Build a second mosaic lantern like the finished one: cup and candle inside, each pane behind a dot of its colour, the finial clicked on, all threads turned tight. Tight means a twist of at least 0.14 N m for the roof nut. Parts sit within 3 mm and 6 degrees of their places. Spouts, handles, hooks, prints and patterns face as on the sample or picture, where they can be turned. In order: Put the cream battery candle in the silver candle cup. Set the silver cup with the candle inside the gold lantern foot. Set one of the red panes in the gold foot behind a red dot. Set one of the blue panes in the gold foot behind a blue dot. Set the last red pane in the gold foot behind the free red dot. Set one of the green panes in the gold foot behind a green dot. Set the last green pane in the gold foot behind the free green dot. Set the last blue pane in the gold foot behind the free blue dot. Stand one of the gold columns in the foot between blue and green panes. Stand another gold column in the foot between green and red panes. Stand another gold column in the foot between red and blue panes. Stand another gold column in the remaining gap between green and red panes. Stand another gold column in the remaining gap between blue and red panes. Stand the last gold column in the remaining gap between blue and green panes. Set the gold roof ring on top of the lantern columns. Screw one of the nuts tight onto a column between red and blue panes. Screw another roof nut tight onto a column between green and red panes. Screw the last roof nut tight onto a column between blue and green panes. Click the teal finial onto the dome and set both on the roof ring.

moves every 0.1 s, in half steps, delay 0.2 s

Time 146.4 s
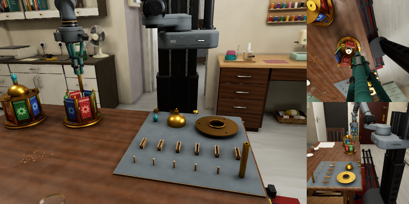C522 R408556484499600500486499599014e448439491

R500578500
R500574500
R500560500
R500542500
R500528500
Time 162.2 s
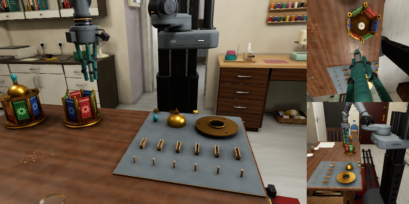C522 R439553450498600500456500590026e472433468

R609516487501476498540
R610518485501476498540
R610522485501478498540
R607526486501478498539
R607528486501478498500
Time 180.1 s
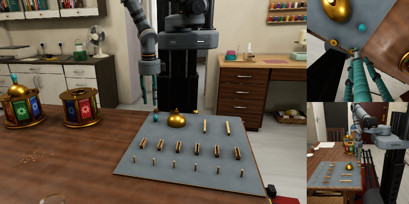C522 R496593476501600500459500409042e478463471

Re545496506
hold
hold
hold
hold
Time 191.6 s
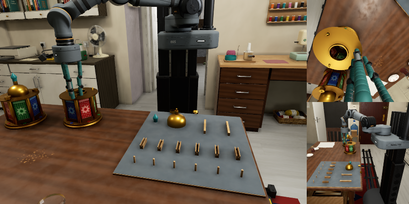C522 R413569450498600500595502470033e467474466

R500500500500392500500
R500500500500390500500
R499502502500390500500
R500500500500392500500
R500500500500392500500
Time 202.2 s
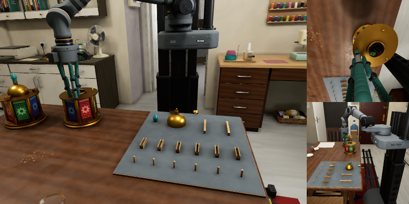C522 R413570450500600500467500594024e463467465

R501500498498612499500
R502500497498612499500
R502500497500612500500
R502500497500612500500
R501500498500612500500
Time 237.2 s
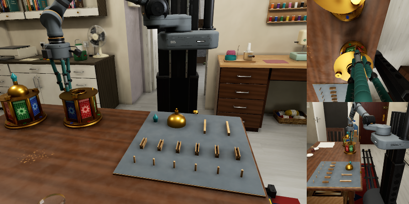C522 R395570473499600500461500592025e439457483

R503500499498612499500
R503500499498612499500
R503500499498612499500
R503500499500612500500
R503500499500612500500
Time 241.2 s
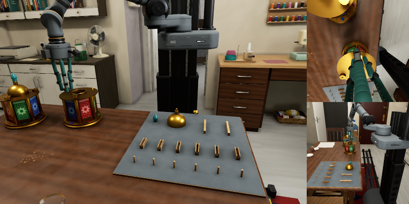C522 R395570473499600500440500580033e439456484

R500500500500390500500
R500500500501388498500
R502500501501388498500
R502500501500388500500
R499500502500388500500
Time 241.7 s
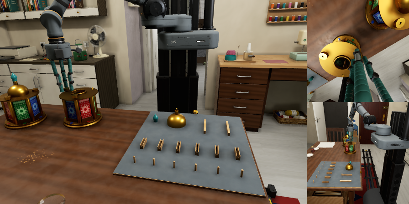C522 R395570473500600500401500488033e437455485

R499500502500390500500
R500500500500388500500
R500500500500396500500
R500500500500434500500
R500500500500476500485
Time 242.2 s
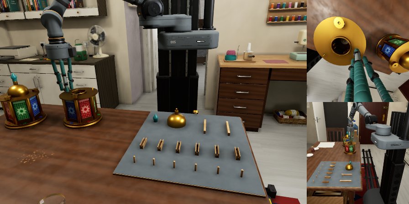C522 R395570473499600501459500409033e436454487

hold
R500500500500510500500
R502500501500548500500
R503500499500588500500
R503500499498610499500
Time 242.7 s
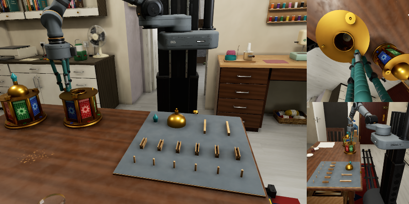C522 R395570473499600501456500410025e436454486

R503500499498614499490
R503500499498612499500
R503500499499612497500
R503500499499612497500
R503500499498612499500
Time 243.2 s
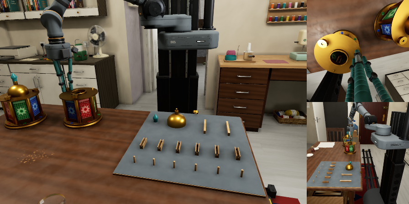C522 R395570473499600500400499492024e437455485

R503500499500612500500
R503500499500612500500
R503500499498612499500
R503500499498612499500
R503500499500612500500
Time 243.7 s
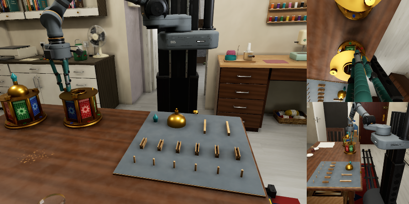C522 R395570473499600500443500582024e439456484

R503500499500612500500
R503500499498612499500
R503500499498612499500
R503500499498612499500
R503500499500612500500
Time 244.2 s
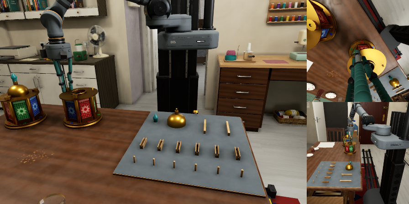C522 R395570473499600499542501591024e441458483

R503500499500614500500
R503500499498614499500
R503500499498612499500
R503500499500612500500
R503500499500612500500
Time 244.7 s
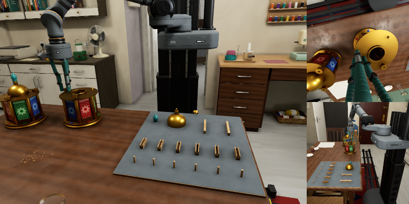C522 R395570473498600500600502509024e443460481

R503500499500612500500
R503500499500612500500
R503500499498612499500
R503500499498612499500
R503500499500604500500
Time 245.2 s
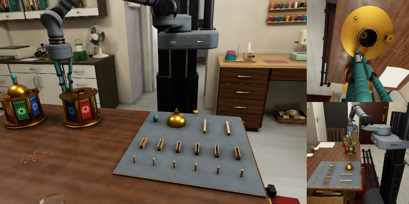C522 R395570473498600501558501419024e445463480

R503500499500566500500
hold
hold
hold
R503498499501500498510
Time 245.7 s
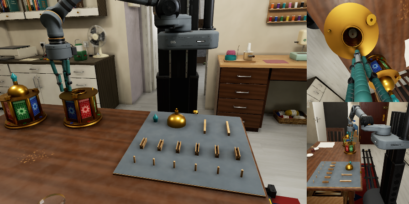C522 R395570473498600501512501401024e446465480

R503498499501492498509
R503500499500452500500
R500500500499410502500
R498500499500392500500
R497500501500388500500
R500500500500388500500
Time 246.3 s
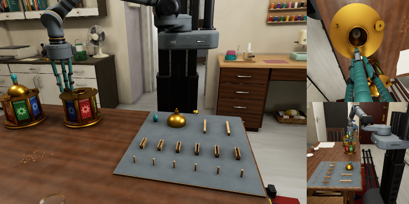C522 R396570473498600501553501415033e446463480

R500500500500390500500
R500500500500390500500
R500500500500388500500
R500500500500388500500
R500500500500388500500
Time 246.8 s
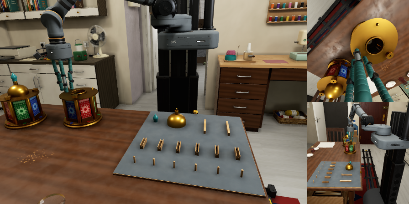C522 R395570473498600500600502503033e443461481

R500500500500388500500
R500500500500390500500
R500500500500390500500
R500500500500388500500
R500498500500388500500
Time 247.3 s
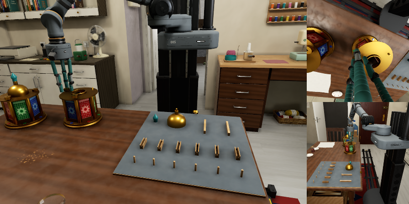C522 R395570473499600500548501588033e441458482

R500500500500388500500
R499500502500388500500
R502500501501388498500
R500500500500388500500
R500500500500388500500
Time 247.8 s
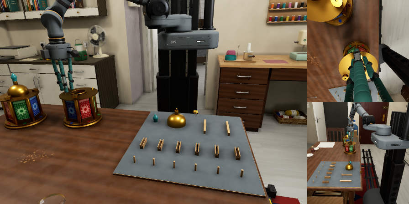C522 R395570473499600500449500586033e439456484

R500500500500388500500
R500500500500388500500
R500500500500390500500
R500500500500390500500
R499500502500388500500
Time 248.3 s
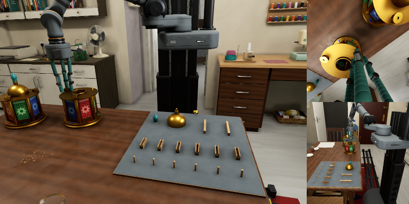C522 R395570473499600500400499499033e437455485

R499500502500388500500
R500500500500388500500
R500500500502396501500
R500500500502434501500
R500500500500476500485
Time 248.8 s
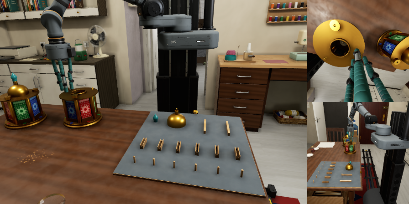C522 R395570473499600500450500413033e436454487

R500500500
R500500500500510500500
R500500500500548500500
R503500499500590500500
R503500499498610499500
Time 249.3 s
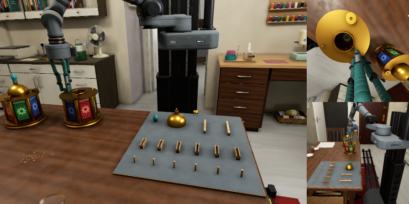C522 R395570473499600501462500407025e436454486

R503500499498612499491
R503500499499612497500
R503500499501612498500
R503500499500612500500
R503500499500612500500
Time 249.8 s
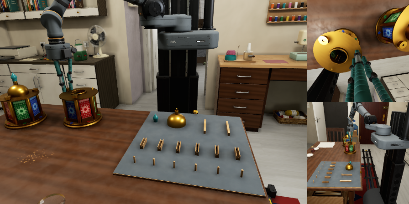C522 R395570473500600500402500482024e437455485

R503500499498612499500
R503500499498612499500
R503500499498610499500
R503500499498610499500
R503500499498612499500
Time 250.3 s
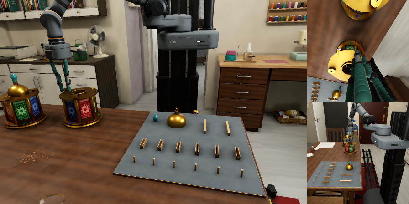C522 R395570473499600500435500576024e439457484

R503500499500614500500
R503500499500612500500
R503500499498612499500
R503500499498612499500
R503500499500612500500
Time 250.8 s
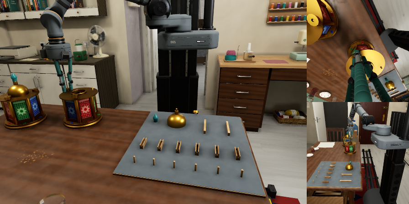C522 R395570473499600500533501595024e441458483

R503500499500612500500
R503500499500614500500
R503500499500612500500
R503500499498612499500
R503500499498612499500
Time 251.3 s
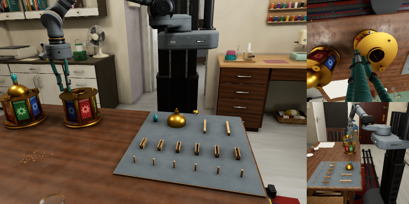C522 R395570473499600500598501519024e443461481

R503500499500612500500
R503500499500612500500
R503500499500612500500
R503500499500612500500
R503500499500604500500
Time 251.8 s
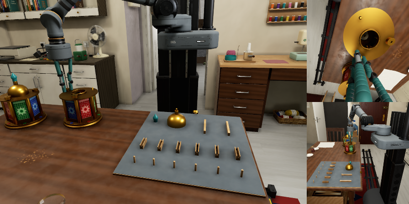C522 R395570473499600501566501425024e445464480

R503500499500566500500
hold
hold
hold
R503500499500500500510
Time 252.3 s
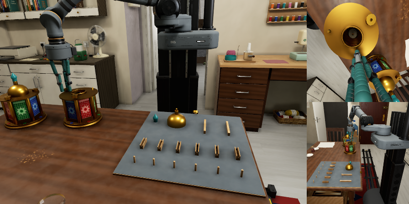C522 R395570473499600501511501401024e446465480

R503500499500492500509
R501500498500454500500
R498500499500414500500
R498500499500394500500
R499498502500392500500
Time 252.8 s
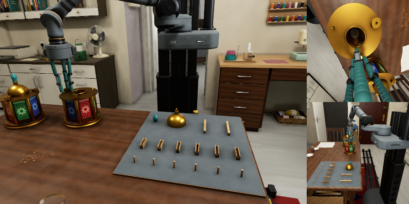C522 R396570473499600501542501409033e446464480

R500498500500392500500
R500500500500392500500
R500500500500392500500
R500500500500392500500
R500500500500392500500
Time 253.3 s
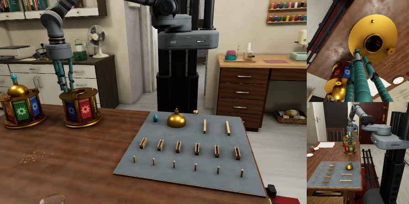C522 R395570473499600501599502487033e444461481

R500500500498392499500
R500500500498392499500
R499500502500392500500
R500500500500392500500
R500500500500392500500
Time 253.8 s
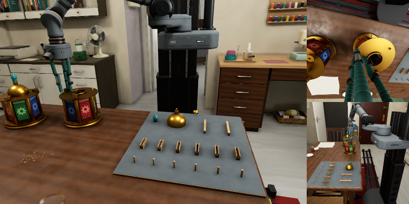C522 R395570473499600500564501577033e442459482

R500500500500392500500
R500500500500392500500
R500500500500394500500
R500500500500394500500
R502500501500392500500
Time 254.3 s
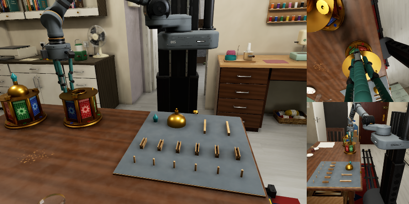C522 R395570473499600500469500595033e440457483

R502500501500392500500
R500500500500392500500
R500500500500392500500
R500500500500392500500
R500500500501394498500
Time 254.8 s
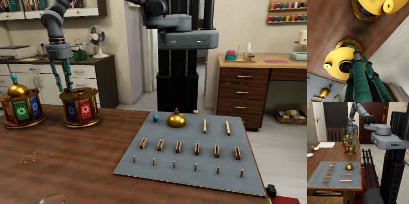C522 R395570473499600500403499525033e438456484

R499500502501394498500
R499500502500392500500
R500500500500392500500
R500500500500400500500
R500500500500436500500
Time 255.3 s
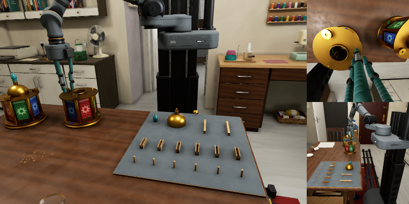C522 R395570473500600501427500432033e436455486

R500500500500476500485
hold
R500500500500510500500
R502500501500548500500
R503500499500586500500
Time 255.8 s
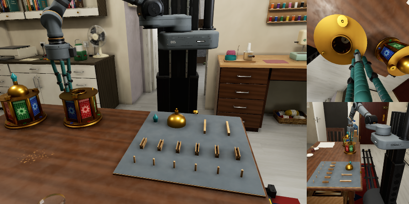C522 R395570473499600501448500415025e436455486

R503500499500604500500
R503500499498606499500
R503500499498608499490
R503500499498608499500
R503500499498608499500
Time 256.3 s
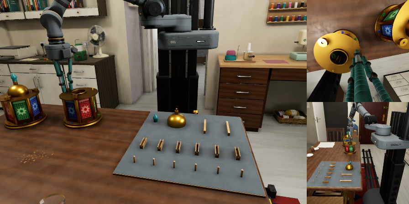C522 R395570473499600500401499488024e437455485

R503500499498608499500
R503500499498608499500
R503500499498608499500
R503500499498608499500
R503500499498610499500
